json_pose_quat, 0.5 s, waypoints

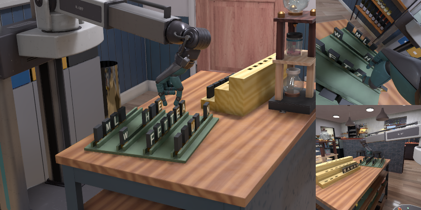R 647 -275 107, 10 0 -99, -99 -6 -10, 7, tips 15 29 121, 15 66 123, 7 36 87, -8 31 78, -18 32 70. Camera 1321 -1745 664, -42 85 -33, 90 42 -5
{"arm": {"position": [0.647, -0.275, 0.107], "rotation": [0.036, -0.726, 0.686, -0.037], "gripper": 0.007, "thumb": [0.015, 0.029, 0.121], "index": [0.015, 0.066, 0.123], "middle": [0.007, 0.036, 0.087], "ring": [-0.008, 0.031, 0.078], "little": [-0.018, 0.032, 0.070]}}

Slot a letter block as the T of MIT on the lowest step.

{"arm": {"position": [0.647, -0.275, 0.101], "rotation": [0.037, -0.724, 0.687, -0.037], "gripper": 0.009, "thumb": [0.015, 0.028, 0.122], "index": [0.015, 0.067, 0.123], "ring": [-0.008, 0.031, 0.077], "little": [-0.018, 0.032, 0.071]}}
